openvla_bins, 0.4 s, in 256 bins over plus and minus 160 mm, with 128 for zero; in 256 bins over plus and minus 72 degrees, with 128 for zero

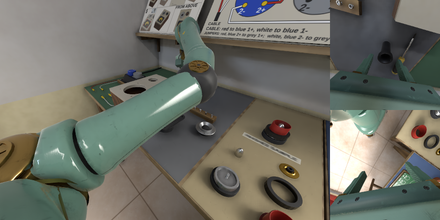R 270 183 -8, 0 82 58, 3 -58 82, 110. L 121 -142 596, 19 69 70, -70 -41 59, 64. Base. Head 50 35. Camera 316, 0 -82 -58

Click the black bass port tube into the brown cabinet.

128 128 128 128 128 128 255 128 129 129 128 128 128 148 128 128 128 128 128
